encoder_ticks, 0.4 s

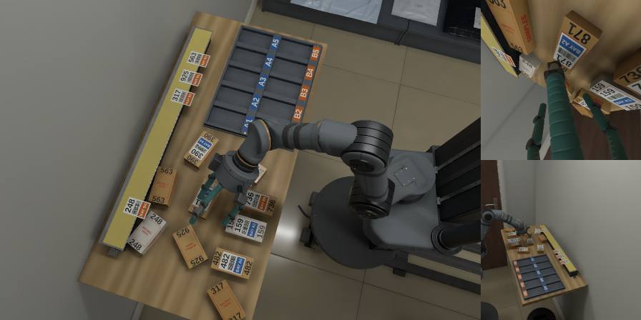R joints -35 48 14 111 43 56 -25, 631 176 21, 46 53 -71, -46 -54 -70, 104. Torso joints 606. Camera 516 374 1028, 3 -34 -94, -99 -10 0
1649,2598,2206,3308,2532,2684,1763,104,606

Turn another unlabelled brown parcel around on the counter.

1723,2487,2315,3169,2474,2848,1625,104,606
